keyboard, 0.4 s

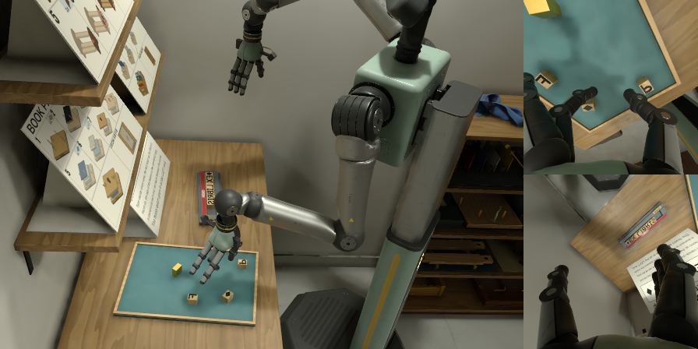R 25 780 1535, 0 100 0, -54 0 -84, 126, tips 0 -75 145, 23 74 147, 0 74 147, -23 74 147. L -15 1125 1033, 0 100 1, 70 -1 72, 38, tips 0 29 145, 23 -102 129, 0 -27 146, -23 -102 129. Base. Camera 1205, 5 61 79, 100 -9 0

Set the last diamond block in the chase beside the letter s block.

L> d15 f3 s74 q9
